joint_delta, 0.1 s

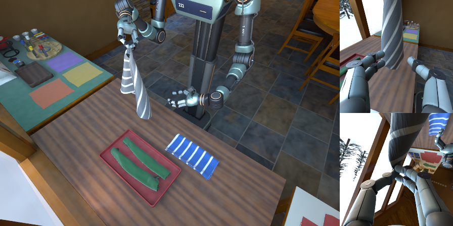R joints 12 -1 130 43 -87 -144, 529 -74 1307, 60 69 -40, -79 46 -40, 0, tips 0 -5 143, 12 5 145, -12 4 145. L joints -3 17 87 94 -72 -2, 464 128 1051, 29 -92 -25, -95 -30 0, 49, tips 0 34 146, 12 -33 147, -12 -33 147. Torso joints 931. Base. Camera 981 510 1724, -49 -38 -78, -61 79 0

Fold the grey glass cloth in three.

R504501504501497603500t500515491i500488494m500489494 L500500500500500500501t500500500i500500500m500500500 B500500500
